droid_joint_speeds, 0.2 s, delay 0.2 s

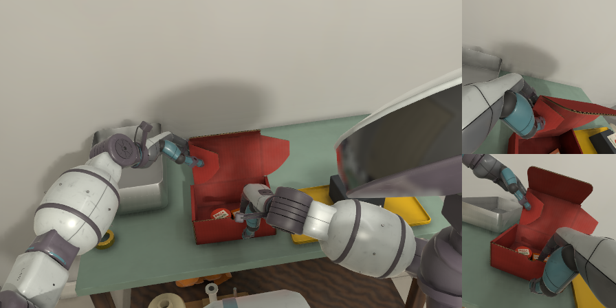R joints 66 20 -60 110 5 -79 74, 708 117 70, 21 28 -94, 98 -7 20, 28, tips 22 25 154, 22 92 155, 8 54 92. L joints 77 48 -47 82 96 -47 34, 867 217 174, -8 -82 -57, -99 0 14, 10, tips 21 -43 151, 30 -73 152, 5 -74 153. Torso joints 445. Base. Camera -79 212 883, 80 -7 -60, -14 -99 -7

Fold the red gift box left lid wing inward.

[0.00, 0.00, 0.00, 0.00, 0.00, 0.00, 0.00, 0.77, 0.000, 0.000, 0.000, 0.000, 0.000, 0.000, 0.000, 0.000, 0.000, 0.00, 0.00, 0.00, 0.00, 0.00, 0.00, 0.00, 0.53, -0.003, 0.053, 0.000, 0.000, -0.024, 0.000, -0.001, -0.007, 0.001, 0.000, 0.000, 0.000, 0.00]
